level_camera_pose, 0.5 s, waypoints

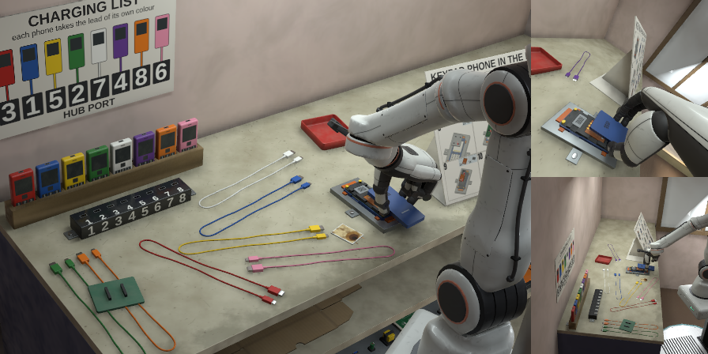R 369 1090 1524, 4 99 14, 79 -11 60, 45, tips 21 36 177, 34 103 178, 9 103 178, -14 61 80, -31 59 72. Camera 1139, 5 57 82, 100 -8 0
R592773631504599514579489560045t500500500i500500500m500500500r500500500l500500500

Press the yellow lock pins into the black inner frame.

R592771631504599514579488560030t504540487i498481496m499481494l501500500
